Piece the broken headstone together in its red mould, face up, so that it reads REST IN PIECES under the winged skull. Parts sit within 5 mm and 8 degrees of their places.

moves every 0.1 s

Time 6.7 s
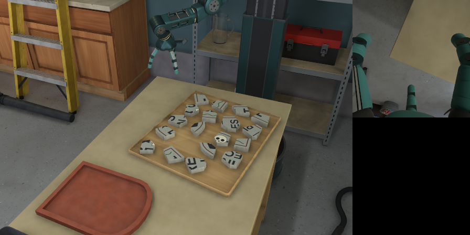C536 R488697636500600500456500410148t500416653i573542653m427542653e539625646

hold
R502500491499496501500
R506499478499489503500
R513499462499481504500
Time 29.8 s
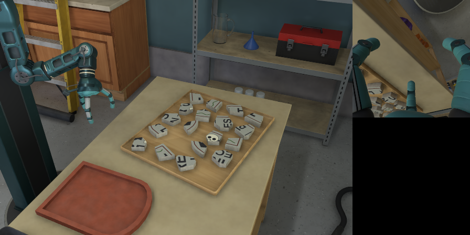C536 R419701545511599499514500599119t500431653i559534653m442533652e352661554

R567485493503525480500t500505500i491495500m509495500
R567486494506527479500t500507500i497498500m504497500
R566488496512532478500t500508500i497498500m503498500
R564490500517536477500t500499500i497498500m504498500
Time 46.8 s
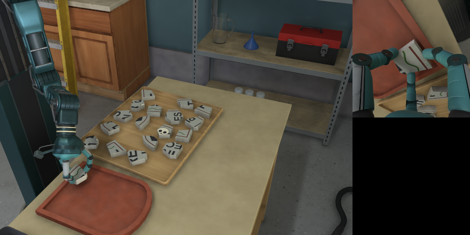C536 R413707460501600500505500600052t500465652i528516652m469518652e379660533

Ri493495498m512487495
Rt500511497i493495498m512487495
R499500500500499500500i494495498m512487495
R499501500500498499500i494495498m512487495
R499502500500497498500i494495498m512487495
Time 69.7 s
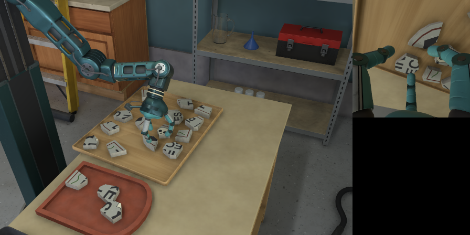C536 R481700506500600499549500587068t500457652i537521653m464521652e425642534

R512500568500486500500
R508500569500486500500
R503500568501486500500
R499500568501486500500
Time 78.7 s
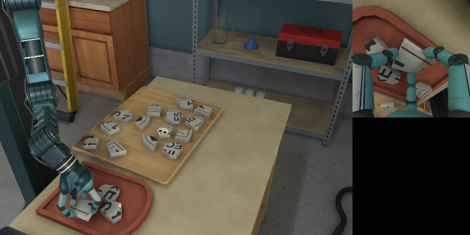C536 R429705421500600500406500534054t500466652i530517652m469518652e391649490

R500513500i485496496m515492495e500520499
Ri485496496m515492495
Ri485496496m515492495
Ri485496496m515492495
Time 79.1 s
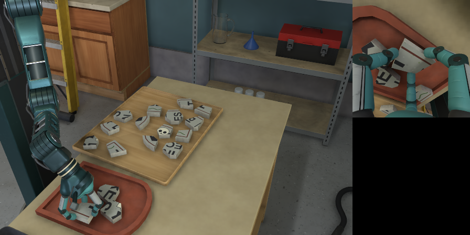C536 R429707421501600500406501534054t500466652i530517652m469518652e391654489

Ri485496496m515492495
Ri485496496m515492495
R500500501501500500500i485496496m515492495
R501502501501499501500i485496496m515492495
R501503500501499501500i485496496m515492495
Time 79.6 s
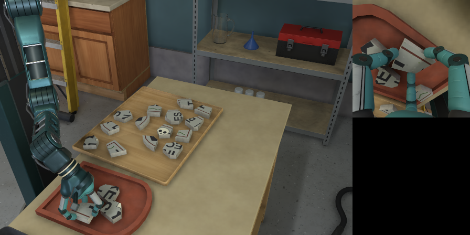C536 R430708421500600501406499533054t500466652i530517652m469518652e391654489

R501505500i485496496m515492495
R500505500i485496496m515492495
R500507501i485496496m516492495
R500508500i485496496m516492495
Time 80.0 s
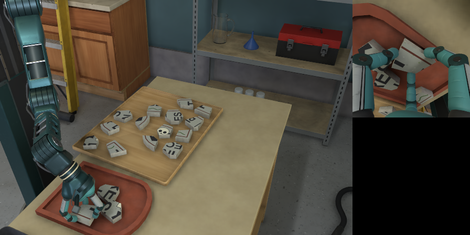C536 R430710421500600501406499533054t500466652i530517652m469518652e392653489

R499510500i485496496m516492495
R499509499i485496496m516492495
R500508500i485496496m516492495
R500504500i485496496m516492495
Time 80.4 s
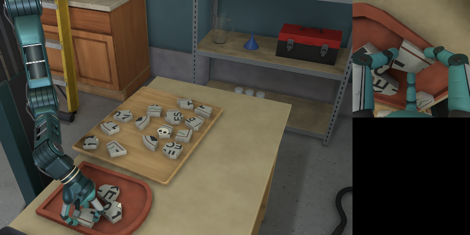C536 R429714421500600501406499533054t500466652i530517652m469518652e392653489

R500502500i485496496m516492495
Ri485496496m516492495
Ri485496496m516492495
Ri485496496m516492495
Rt500505499i491498498m510495497
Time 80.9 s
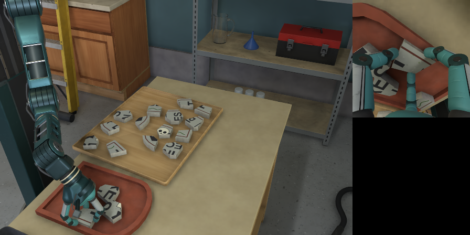C536 R429714421500600501406499533054t500465652i530517652m469518652e392653489

R500500500t500501500i498500500m502499500
R500499500t500499500i501500500m499500500
R500499500t500499500i501501500m499501500
R501493501t500498500i502501500m499501500
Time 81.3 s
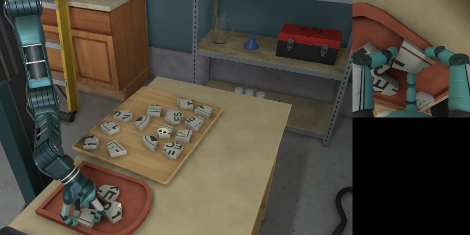C536 R429714421500600501406499533058t500464652i532518653m467519652e392653489

R504478503500498500500t500497500i502501500m498501500
R512468509500494500500t500493500i507504500m494503500
R527469522500488500500t500488500i511506500m489506500
R541477535500482500500t500488500i511506500
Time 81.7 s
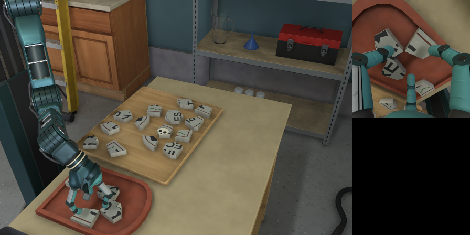C536 R437702427500600501402500522076t500454653i540523653m459523653e394654490

R548488544500478500500
R549496548500476500500
R547499551500476500500
R545500553500476500500
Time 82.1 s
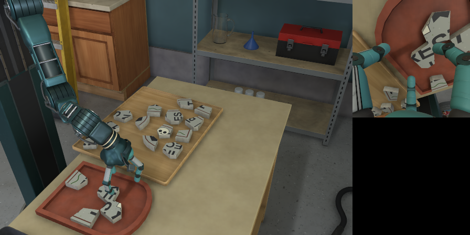C536 R457700448499600499401499487086t500449652i545526653m456526652e402656497

R543500554501476499500
R540500556501476499500
R538500558501475500500
R535500559501475500500
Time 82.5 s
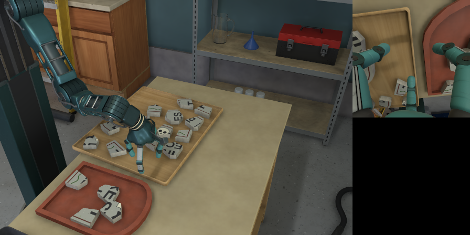C536 R474700471499600500412499453086t500449652i545526653m456526652e411657506

R533500560501475500500
R530500561501475499500
R528499563500475499500
R525499564500475500500
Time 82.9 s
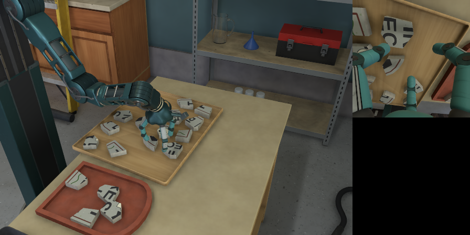C536 R486700497500600499434499425086t500449652i545526653m456526652e418657515

R522500565501475500500
R519500566501475500500
R516500567501475500500
R514500567501475500500
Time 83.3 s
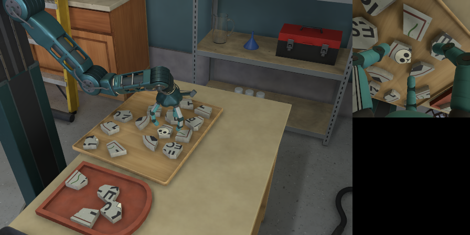C536 R494700525499600500466500406086t500449652i545526653m456526652e426655526

R510501566501476500500
R508503562500477499500
R505509554500480500500
R502513542501485500500
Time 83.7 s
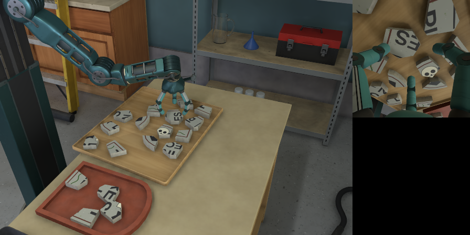C536 R497703550499600499497499400086t500449652i545526653m456526652e431652537

R501515526501490500500
R500514513501495500500
R500508505
hold
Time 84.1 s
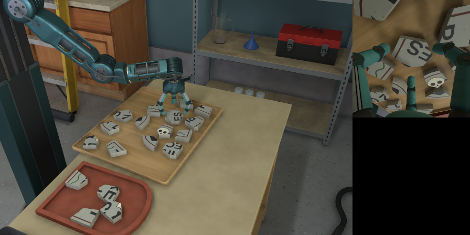C536 R497707555499600500504500400086t500449652i545526653m456526652e432651540

hold
R500506499500500499500
R500513498
R500516499
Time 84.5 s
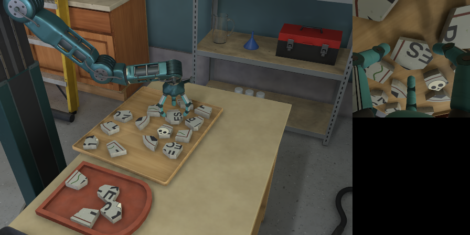C536 R497711555500600500504500400086t500449652i545526653m456526652e432652540

R500513499
R500510500
R500508500
hold
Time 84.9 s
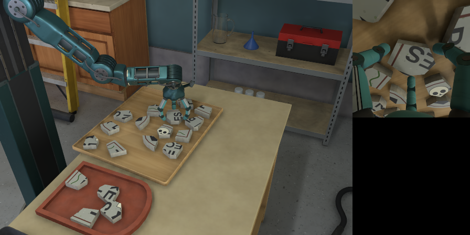C536 R497715555500600500504500400086t500449652i545526653m456526652e432652540

R500501500
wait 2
Rt500505500i496498500m504497500
hold
Rt500505500i496498500
